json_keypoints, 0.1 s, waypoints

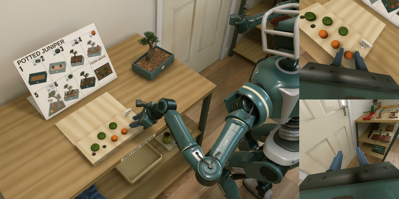R 516 -390 950, 58 -76 -30, -78 -62 4, 42. L 390 519 873, 60 35 -72, 49 -87 -1, 34. Base. Camera -286 1052 1957, 49 -46 -74, -68 -73 0
{"right": {"points": [446.0, -298.8, 985.1, 540.1, -370.5, 948.4, 491.8, -408.7, 950.8]}, "left": {"points": [318.1, 478.0, 959.2, 403.4, 495.8, 872.3, 376.8, 543.2, 872.9]}, "base": [0.0, 0.0, 0.000]}

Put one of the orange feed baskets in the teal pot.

{"right": {"points": [445.1, -298.6, 985.5, 539.2, -370.3, 948.8, 490.9, -408.5, 951.2]}, "left": {"points": [318.2, 480.2, 952.5, 404.5, 497.1, 866.4, 378.4, 544.8, 866.8]}, "base": [0.1, -0.4, 0.000]}
